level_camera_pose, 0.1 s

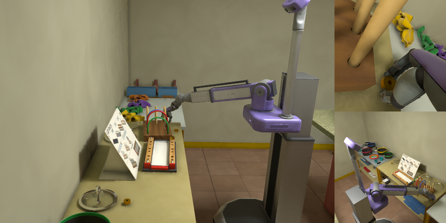R 9 803 2345, 0 100 0, -87 0 48, 26, tips 15 26 122, 24 67 123, 6 68 123, -9 31 79, -18 32 70. Base. Camera 1659, 1 29 96, 100 -2 0
R502701836500600500413500548026t500500500i500500500m500500500r500500500l500500500 B500500500

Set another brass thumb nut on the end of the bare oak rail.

R502701836500600500413500548012t501505498i500500499m500498499r500500499l501500499
